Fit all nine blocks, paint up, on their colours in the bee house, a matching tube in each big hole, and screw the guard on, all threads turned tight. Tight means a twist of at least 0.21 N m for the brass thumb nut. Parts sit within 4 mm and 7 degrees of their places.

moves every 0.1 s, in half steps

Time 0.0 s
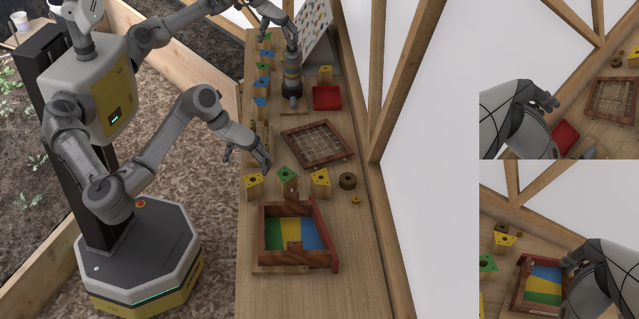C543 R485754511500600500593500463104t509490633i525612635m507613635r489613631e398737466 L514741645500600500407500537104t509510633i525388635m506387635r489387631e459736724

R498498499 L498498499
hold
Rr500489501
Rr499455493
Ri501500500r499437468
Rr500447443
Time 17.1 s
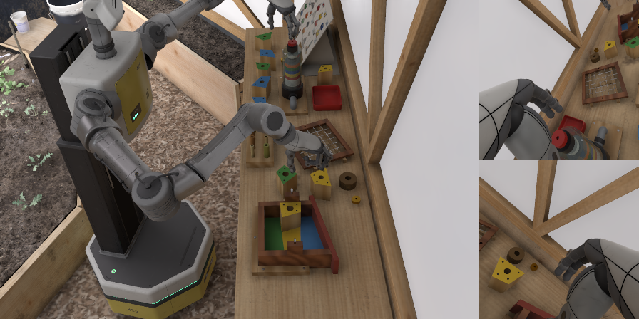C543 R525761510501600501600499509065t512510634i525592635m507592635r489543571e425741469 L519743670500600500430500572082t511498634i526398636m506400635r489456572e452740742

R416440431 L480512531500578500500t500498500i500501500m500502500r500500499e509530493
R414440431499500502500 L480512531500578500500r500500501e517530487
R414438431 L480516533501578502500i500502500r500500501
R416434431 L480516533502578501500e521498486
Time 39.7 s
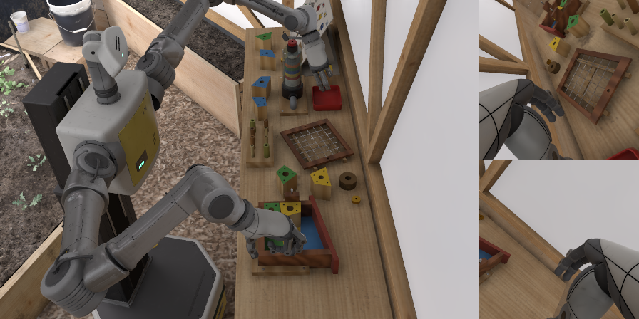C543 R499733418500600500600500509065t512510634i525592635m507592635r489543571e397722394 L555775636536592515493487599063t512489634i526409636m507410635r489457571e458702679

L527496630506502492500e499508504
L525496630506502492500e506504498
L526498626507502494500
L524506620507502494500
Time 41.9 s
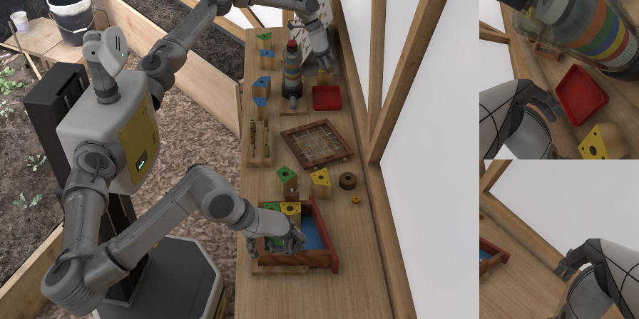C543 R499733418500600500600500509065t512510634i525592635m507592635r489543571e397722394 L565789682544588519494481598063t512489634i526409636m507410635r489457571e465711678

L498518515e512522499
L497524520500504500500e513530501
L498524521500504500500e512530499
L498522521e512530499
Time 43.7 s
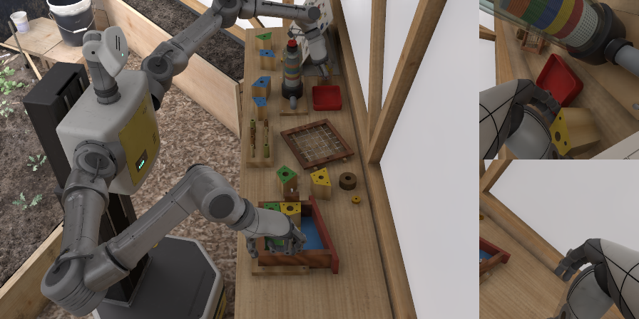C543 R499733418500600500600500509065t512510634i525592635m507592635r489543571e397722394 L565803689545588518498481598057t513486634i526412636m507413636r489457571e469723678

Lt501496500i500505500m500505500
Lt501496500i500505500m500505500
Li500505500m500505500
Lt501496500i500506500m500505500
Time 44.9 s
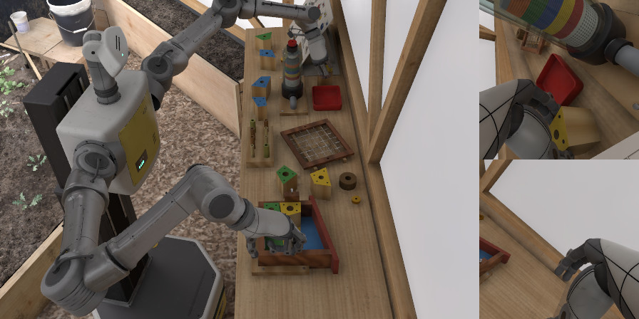C543 R499733418500600500600500509065t512510634i525592635m507592635r489543571e397722394 L565803689545588518498481598040t514480634i526422635m507424635r489457568e469723678

Lt502477495r500500497
Lt502478495i498512498r500500497
Lt502478495r500499497
Lt502478495r500499497
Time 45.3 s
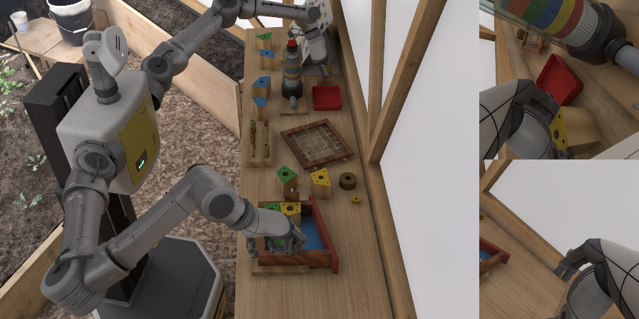C543 R499733418500600500600500509065t512510634i525592635m507592635r489543571e397721394 L565803689545588518498481598040t514479634i526422636m506424635r489456564e469723678

L498486499t502478495r500499497
L497468497501502498500t502478495r500499498
L496454487502506499500t501478495i499513497
L493452469502512499500t501478495r500498499
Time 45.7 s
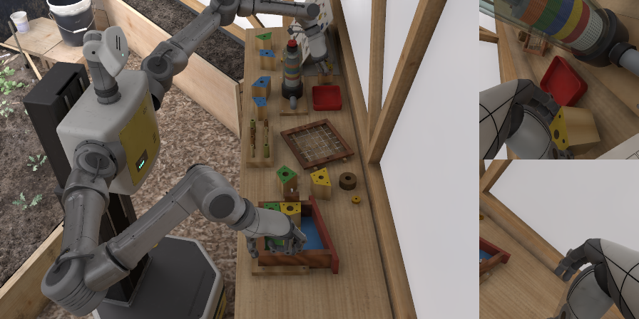C543 R499733418500600500600500509065t512510634i525592635m507592635r489543571e397722394 L565798689545587517500481598040t514479634i526422636m506424635r489455561e468721679

L491450446504520501500t501478495
L489444424507528502500t501478495m500510497
L484436407507532504500t501478495
L480432395505530505500t501478495e496464493
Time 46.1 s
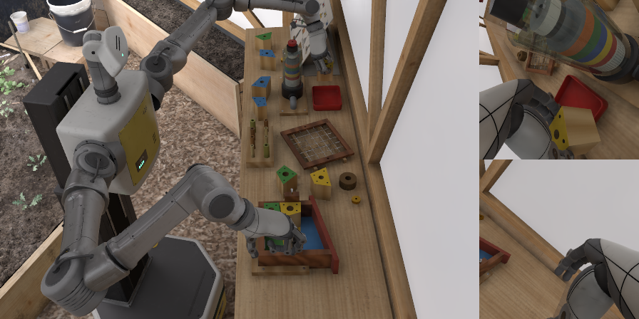C543 R499733418500600500600500509065t512510634i525592635m507592635r489543571e397722394 L563787674547587513517477596040t514479634i526422636m507424635r489453560e464715680

L476432388504528507500t501478495
L473434385505524509500t501478495
L473440383503522510500t501478495
L472442381501518510500t501478495
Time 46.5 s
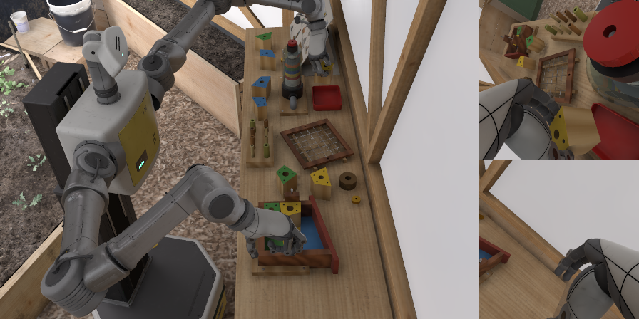C543 R499733418500600500600500509065t512510634i525592635m507592635r489543571e397722394 L558774650544589508536475590040t514479634i526422636m507424635r489453560e463709678

L470446382499516511500t501478495
L468448380499514513500t501478495e528480473
L468452380499514513500t501478495e532478468
L467454378499516511500t501478495e538482464
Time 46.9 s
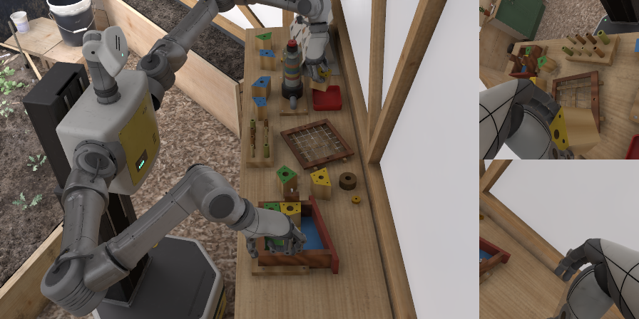C543 R499733418500600500600500509065t512510634i525592635m507592635r489543571e397721394 L552764626537593504547477586040t514479634i526422636m507424635r489453560e468705674

L467460378497516511500t501478495e542484459
L469466378496518509500t501478495e547484453
L471470375498520507500t501478495e550486448
L472476373498520507500t501478495e552488441
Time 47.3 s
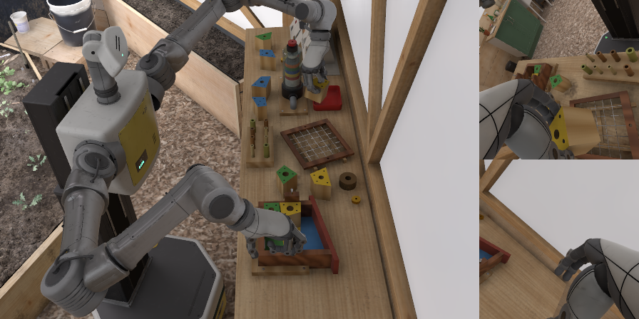C543 R499733418500600500600500509065t512510634i525592635m507592635r489543571e397721394 L546757600532595499559482579040t514479634i526422636m507424635r489453560e476701665

L472482373498520507500t501478495e553490437
L472486373495522505500t501478495e552492433
L474492374494524502500t501478495e552496429
L474498374494524502500t501478495e553500423
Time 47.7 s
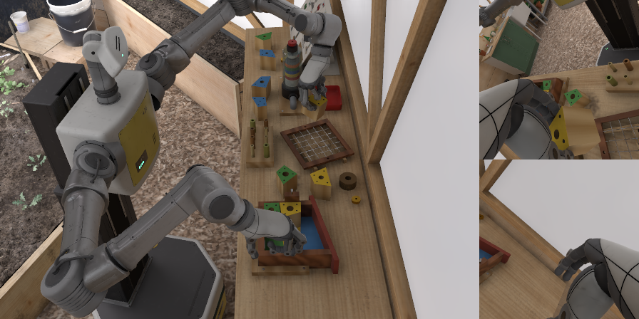C543 R499733418500600500600500509065t512510634i525592635m507592635r489543571e397721394 L541755572527596492571485569040t514479634i526422636m507424635r489453560e486699652

L474502374494526500500t501478495e551502417
L476504374494526500500t501478495e549506411
L476506374495526497500t501478495e546510408
L474508374495526497500t501478495e543512402
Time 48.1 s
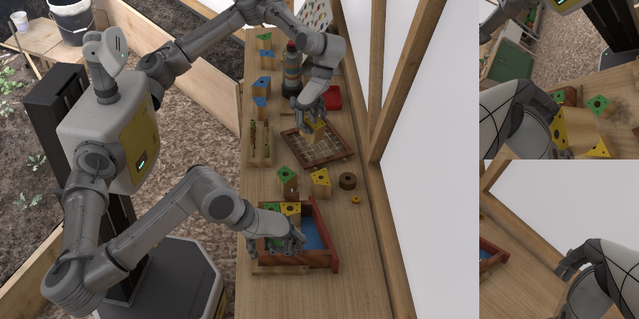C543 R499733418500600500600500509065t512510634i525592635m507592635r489543571e397721394 L536756545525596485583487555040t514479634i526422636m507424635r489453560e496700634

L473514377493526498500t501478495e538516400
L472520379491528498500t501478495e533522399
L470526382491528498500t501478495e529528398
L467532385491528496500t501478495e525534397
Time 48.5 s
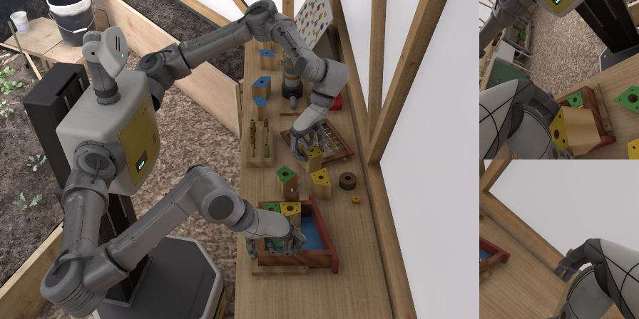C543 R499733418500600500600500509065t512510634i525592635m507592635r489543571e397721394 L531760519522594476592488538040t514479634i526422636m507424635r489453560e503703613

L466542387491528496500t501478495e520542396
L464550390489530497500t501478495e515550398
L461556395487530498500t501478495e511554399
L461562399487530498500t501478495e503556401
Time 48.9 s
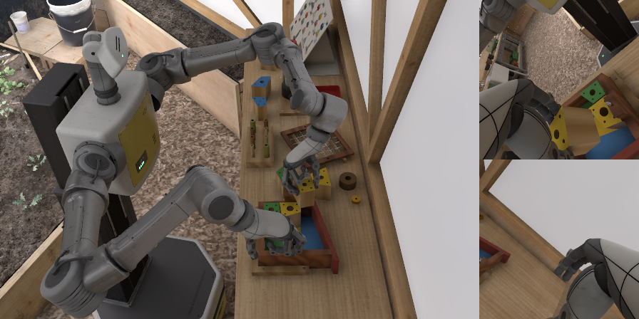C543 R499733418500600500600500509065t512510634i525592635m507592635r489543571e397721394 L523770494517592465598489518040t514479634i526422636m507424635r489453560e506712592

L464562410487528498500t501478495
L468554424489524497500t501478495
L474546445491518496500t501478495
L483536470493510498500t501478495
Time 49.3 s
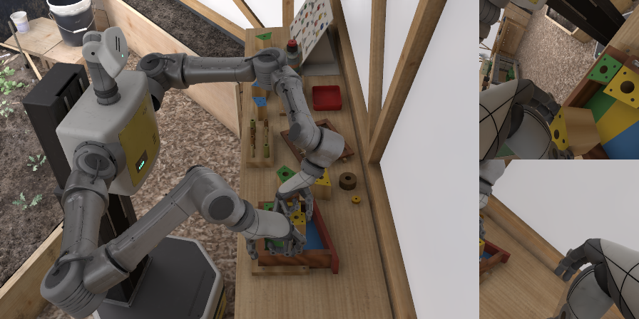C543 R499733418500600500600500509065t512510634i525592635m507592635r489543571e397721394 L517781478512590457599489503040t514479634i526422636m507424635r489453560e506723576

L492524488495504497500t501478495
Lt501478495
L499500502t501478495
Lt501478495
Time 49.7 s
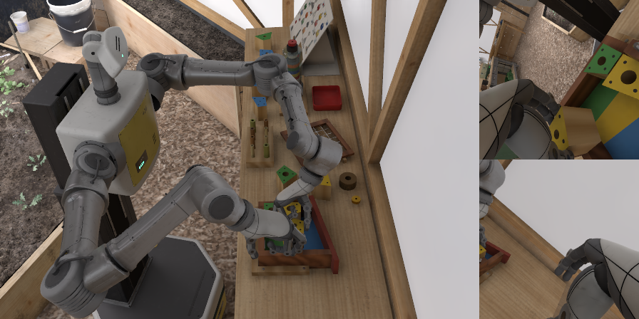C543 R499733418500600500600500509065t512510634i525592635m507592635r489543571e397721394 L515785475511588454599487500040t514479634i526422636m507424635r489453560e505725575

Lt501478495
Lt501478495
Lt501478495
L498498507t501478495
Lt501478495
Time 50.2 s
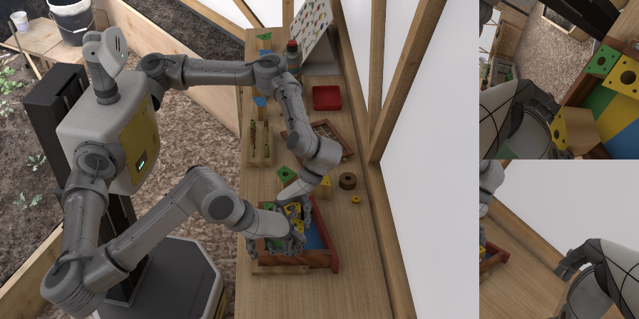C543 R499733418500600500600500509065t512510634i525592635m507592635r489543571e397721394 L516785475511588454599487500040t514479634i526422636m507424635r489453560e506725575

Lt501478495
Lt501478495
Lt501478495
Lt501478495
L493498506501502502500t500478495e498500492
L486500510501502504500t500478495e499498496
L488510508t500478495m500509497
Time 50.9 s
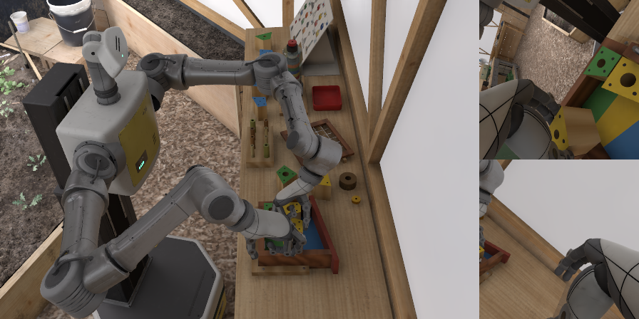C543 R499733418500600500600500509065t512510634i525592635m507592635r489543571e397721394 L514785476510589455599489499040t514479634i526422636m507424635r489453560e506725576

L493522504t500478495
L497534503t500478495
L499542502t500478495
L498544499t500478495
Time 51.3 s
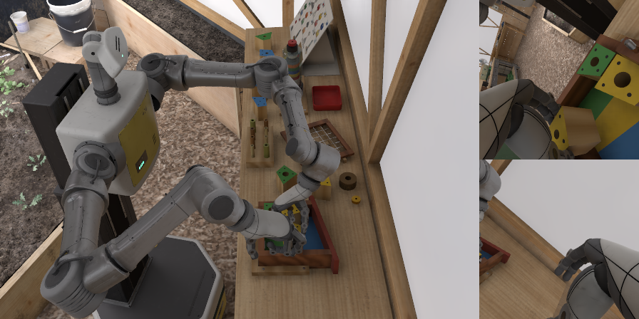C543 R499733418500600500600500509065t512510634i525592635m507592635r489543571e397721394 L514791476509589455599489499040t514479634i526422636m507424635r489453560e506729576

L499542496t500478495e497528482
L498534499t501478495e498520484
L496524501t501478495
L497514503t501478495
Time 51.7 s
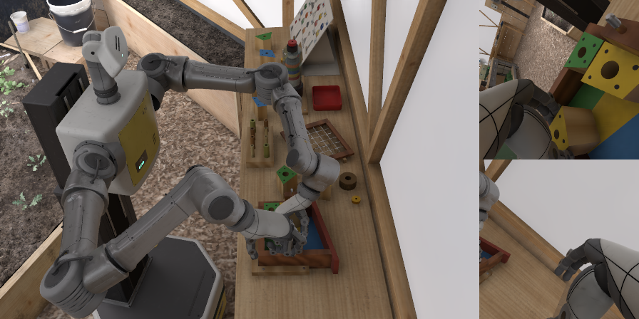C543 R499733418500600500600500509065t512510634i525592635m507592635r489543571e397721394 L514800475509589455599489499040t514479634i526422636m507424635r489453560e506733574

Lt501478495
Lt501478495
Lt501478495
Lt500481497i498511498m499508498
Lt500492499i499505499m500503499
